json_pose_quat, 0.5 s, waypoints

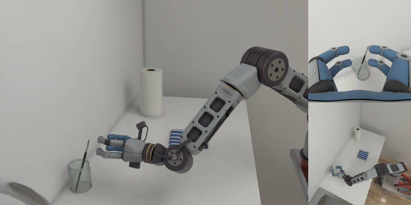R 1048 353 1069, 98 -18 3, -16 -93 -32, 41, tips 18 -29 131, 18 28 131, -18 28 131, -18 -28 131. Camera 690 1250 1540, 19 -92 -34, -98 -20 -1
{"arm": {"position": [1.048, 0.353, 1.069], "rotation": [0.051, -0.674, 0.175, -0.716], "gripper": 0.041, "thumb": [0.018, -0.029, 0.131], "index": [0.018, 0.028, 0.131], "middle": [-0.018, 0.028, 0.131], "ring": [-0.018, -0.028, 0.131]}}

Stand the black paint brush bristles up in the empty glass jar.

{"arm": {"position": [1.031, 0.356, 1.078], "rotation": [0.050, -0.674, 0.176, -0.716], "gripper": 0.055, "thumb": [0.018, -0.035, 0.135], "index": [0.018, 0.036, 0.136], "middle": [-0.018, 0.035, 0.137], "ring": [-0.018, -0.037, 0.137]}}
